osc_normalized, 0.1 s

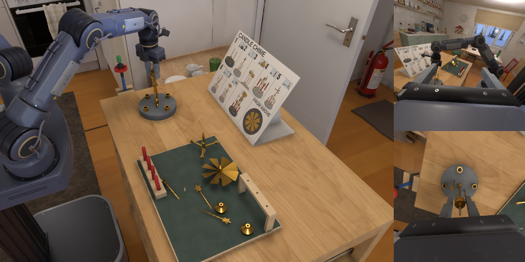R 544 49 175, 1 0 -100, 48 -88 1, 32. L 286 294 459, 36 -93 -9, -92 -36 13, 110. Base. Camera 260 -1010 827, 30 68 -66, 91 -42 -1

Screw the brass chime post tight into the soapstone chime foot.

[0.002, 0.000, 0.003, 0.001, -0.001, 0.005, 0.47, 0.000, 0.000, 0.000, 0.000, 0.000, 0.000, -1.00, 0.000, 0.000, 0.000]
